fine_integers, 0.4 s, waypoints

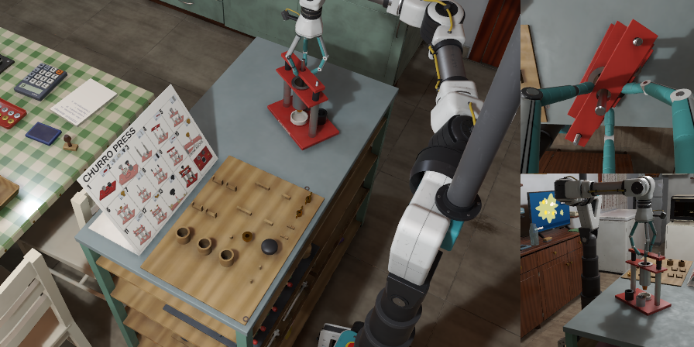R 552 -495 241, 1 5 -100, -50 -86 -5, 41, tips 0 -27 199, 22 16 198, -20 16 198. Base. Camera -22 767 1461, 31 -54 -78, -87 -50 0
55167,-49516,24096,-29825,8036,-18,4054,0,-2724,19941,2242,1568,19762,-1999,1568,19765,0,0,0

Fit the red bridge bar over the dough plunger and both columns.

55133,-49520,24023,-29821,8032,-3,4559,0,-3063,19948,2537,1654,19744,-2232,1665,19757,-5,8,1
